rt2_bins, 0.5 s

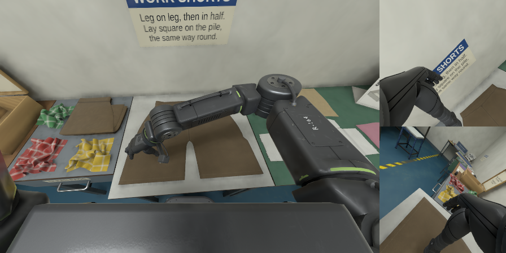R 289 156 941, 0 0 -100, -5 100 0, 81, tips 13 -10 103, 18 89 104, 3 90 105, -11 90 102, -24 88 86. L 566 3 1364, 0 0 -100, -100 0 0, 81, tips 13 10 103, 18 -89 104, 3 -90 105, -11 -90 102, -24 -88 86. Base. Head 0 56. Camera 124 0 1371, 56 0 -83, 0 -100 0

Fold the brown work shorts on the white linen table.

0 128 128 111 128 128 128 0 128 128 128 128 128 128 128 128 128 128 128 128 128 128 128 128 128 110 128 128 128 0 128 128 128 128 128 128 128 128 128 128 128 128 128 128 128 128 128 128 128 128
